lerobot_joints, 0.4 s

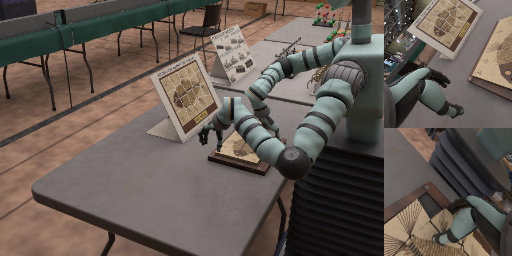R joints 75 13 -78 90 122 -106 -58, 326 58 41, 24 -2 -97, -97 -3 -24, 59, tips 13 4 105, 18 76 105, 3 76 105. L joints 13 59 -7 122 74 -80 39, 450 303 101, 0 -1 -100, -94 34 0, 55, tips 12 -5 104, 18 -73 106, 3 -73 105. Torso joints 212. Base. Camera -55 1443 771, 41 -80 -44, -88 -47 2
{"right_j1.pos": 75.5, "right_j2.pos": 13.4, "right_j3.pos": -77.7, "right_j4.pos": 90.0, "right_j5.pos": 121.9, "right_j6.pos": -105.7, "right_j7.pos": -57.8, "right_grip.pos": 73, "right_thumb_x.pos": 13.0, "right_thumb_y.pos": 4.5, "right_thumb_z.pos": 104.8, "right_index_x.pos": 17.8, "right_index_y.pos": 75.7, "right_index_z.pos": 105.4, "right_middle_x.pos": 2.9, "right_middle_y.pos": 76.2, "right_middle_z.pos": 105.0, "left_j1.pos": 13.3, "left_j2.pos": 58.8, "left_j3.pos": -7.5, "left_j4.pos": 122.3, "left_j5.pos": 74.1, "left_j6.pos": -80.2, "left_j7.pos": 39.5, "left_grip.pos": 69, "left_thumb_x.pos": 12.2, "left_thumb_y.pos": -5.2, "left_thumb_z.pos": 104.4, "left_index_x.pos": 17.7, "left_index_y.pos": -73.2, "left_index_z.pos": 105.5, "left_middle_x.pos": 3.3, "left_middle_y.pos": -73.0, "left_middle_z.pos": 104.9, "t1.pos": 212.4, "forward.pos": 0.0, "left.pos": 0.0, "turn_left.pos": 0.0}

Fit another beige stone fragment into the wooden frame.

{"right_j1.pos": 75.4, "right_j2.pos": 13.5, "right_j3.pos": -77.9, "right_j4.pos": 90.7, "right_j5.pos": 121.5, "right_j6.pos": -105.4, "right_j7.pos": -57.2, "right_grip.pos": 70, "right_thumb_x.pos": 13.4, "right_thumb_y.pos": 4.1, "right_thumb_z.pos": 104.8, "right_index_x.pos": 17.8, "right_index_y.pos": 73.7, "right_index_z.pos": 105.4, "right_middle_x.pos": 3.9, "right_middle_y.pos": 74.2, "right_middle_z.pos": 106.0, "left_j1.pos": 13.3, "left_j2.pos": 58.8, "left_j3.pos": -7.5, "left_j4.pos": 122.4, "left_j5.pos": 74.1, "left_j6.pos": -80.2, "left_j7.pos": 39.5, "left_grip.pos": 69, "left_thumb_x.pos": 12.3, "left_thumb_y.pos": -4.9, "left_thumb_z.pos": 104.5, "left_index_x.pos": 17.7, "left_index_y.pos": -72.6, "left_index_z.pos": 105.5, "left_middle_x.pos": 3.3, "left_middle_y.pos": -73.4, "left_middle_z.pos": 104.7, "t1.pos": 212.4, "forward.pos": 0.1, "left.pos": -0.2, "turn_left.pos": 0.0}
